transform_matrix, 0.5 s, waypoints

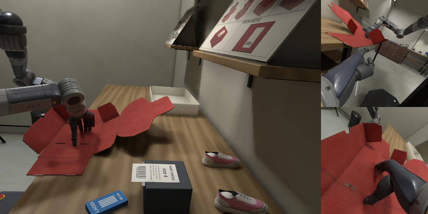R 468 -120 815, 1 3 -100, -2 100 3, 96, tips 15 -12 122, 21 106 124, 4 106 125, -13 107 122, -28 104 102. L 259 223 760, -53 -74 -42, -72 65 -24, 0, tips 27 -84 88, 27 -143 97, 5 -40 64, -10 -38 59, -24 -37 55. Base. Camera 690 -889 1193, 10 95 -30, 99 -8 9
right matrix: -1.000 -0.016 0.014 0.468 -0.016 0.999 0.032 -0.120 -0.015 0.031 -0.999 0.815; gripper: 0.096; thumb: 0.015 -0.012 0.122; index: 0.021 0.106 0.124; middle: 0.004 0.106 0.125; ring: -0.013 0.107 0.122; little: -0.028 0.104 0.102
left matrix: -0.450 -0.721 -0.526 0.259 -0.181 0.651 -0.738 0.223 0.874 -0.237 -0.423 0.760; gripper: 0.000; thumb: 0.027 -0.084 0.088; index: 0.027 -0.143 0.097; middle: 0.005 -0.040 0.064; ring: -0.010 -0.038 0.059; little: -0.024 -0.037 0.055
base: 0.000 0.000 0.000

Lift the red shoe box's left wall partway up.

right matrix: -1.000 -0.010 -0.001 0.466 -0.010 1.000 0.017 -0.123 0.001 0.017 -1.000 0.802; gripper: 0.089; thumb: 0.018 -0.008 0.123; middle: 0.003 0.095 0.128
left matrix: -0.451 -0.720 -0.527 0.310 -0.141 0.640 -0.755 0.230 0.881 -0.267 -0.391 0.741; thumb: 0.027 -0.084 0.087; index: 0.027 -0.143 0.096; little: -0.023 -0.037 0.055
